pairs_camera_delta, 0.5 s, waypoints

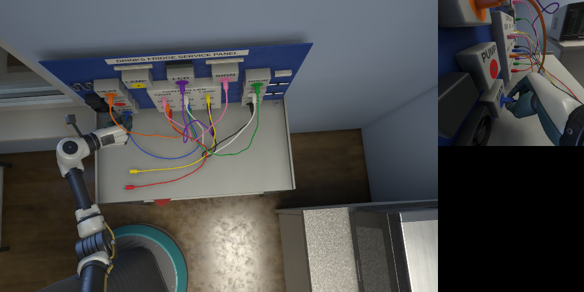R -319 -95 1213, 18 -55 82, 98 6 -17, 0, tips 13 38 123, 16 59 125, 6 45 63, -10 43 56, -22 41 51. Base. Camera 1270, 0 -18 -98

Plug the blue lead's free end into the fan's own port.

position x=-1 y=-7 z=+6 rotation rx=+0.7 ry=+0.4 rz=+1.7 thumb thumb_x=+8 thumb_y=+31 thumb_z=-15 index index_x=+7 index_y=-34 index_z=-17 middle middle_x=+0 middle_y=+0 middle_z=-1 ring ring_x=+0 ring_y=+0 ring_z=+0 little little_x=+1 little_y=-1 little_z=+0 | base forward=+0 left=+0 turn_left=+0.0
